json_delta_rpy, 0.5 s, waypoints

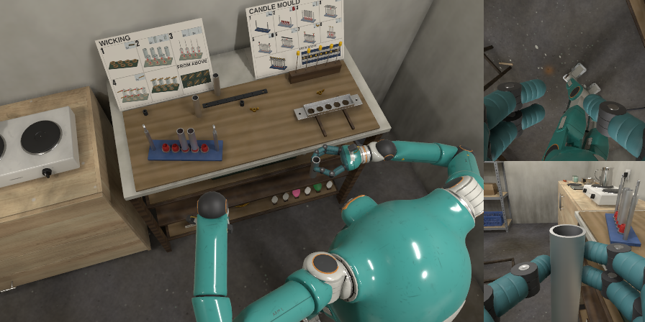R 374 -2 1024, 34 93 -13, 94 -33 7, 21, tips 0 -17 145, 12 22 145, -12 19 146. L 272 414 1110, -6 1 -100, 69 -72 -4, 31, tips 0 24 145, 12 -23 147, -12 -24 146. Base. Camera -48 499 2193, 42 -21 -88, -48 -88 -2

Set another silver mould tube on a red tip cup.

{"right": {"position": {"x": 1.7, "y": 1.4, "z": -1.0}, "rotation": {"roll": -0.1, "pitch": 0.1, "yaw": 0.0}, "grip": 0.05, "thumb": {"thumb_x": 0.0, "thumb_y": 14.0, "thumb_z": -5.6}, "index": {"index_x": 0.0, "index_y": -6.7, "index_z": -1.8}, "middle": {"middle_x": 0.0, "middle_y": -16.5, "middle_z": -6.6}}, "left": {"position": {"x": 1.4, "y": 1.8, "z": -1.0}, "rotation": {"roll": -0.1, "pitch": 0.1, "yaw": 0.0}, "thumb": {"thumb_x": 0.0, "thumb_y": -0.2, "thumb_z": 0.0}, "middle": {"middle_x": 0.0, "middle_y": -0.7, "middle_z": 0.1}}, "base": {"forward": 50.9, "left": 42.0, "turn_left": -2.3}}
